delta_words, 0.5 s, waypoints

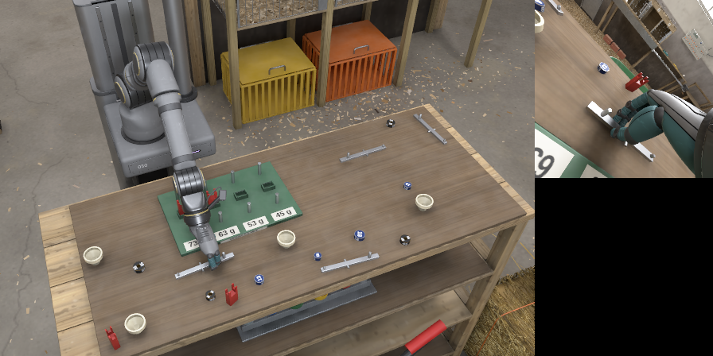R -142 1132 816, 0 100 0, 34 0 -94, 6, tips 12 26 105, 21 45 105, 7 46 105. Base. Camera 1160, 0 72 70, 100 1 0

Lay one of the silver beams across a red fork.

R left 7 up 88 away 87 ccw 37 close 6t504523492i497490496m497491496 B500500500
